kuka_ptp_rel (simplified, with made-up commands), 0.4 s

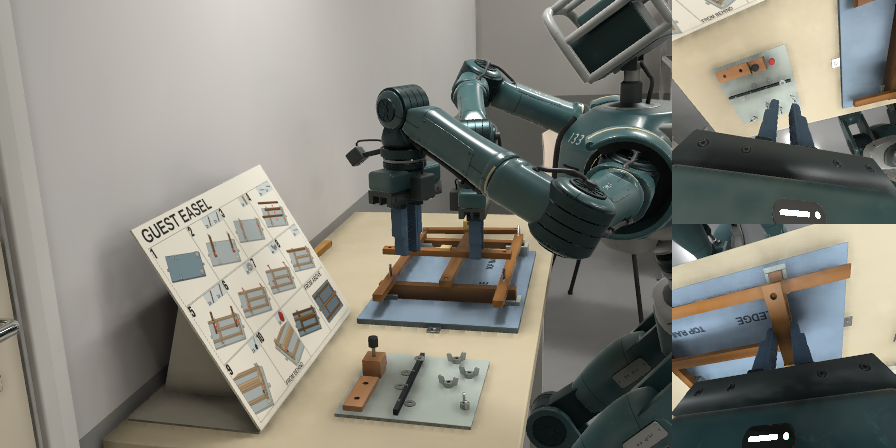R joints 116 -9 -98 95 -65 76 -80, 292 132 889, 0 -1 -100, 0 100 -1, 20. L joints 108 79 -81 110 -77 114 3, 361 397 976, 0 0 -100, -51 -86 0, 16. Torso joints 256. Base. Camera 111 1533 1323, 29 -92 -26, -96 -29 -6

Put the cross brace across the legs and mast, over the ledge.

R: PTP_REL {A1 -0.47, A2 -0.08, A3 -0.69, A4 0.64, A5 -0.99, A6 -1.06, A7 0.54}
R: GRIP(0.0)
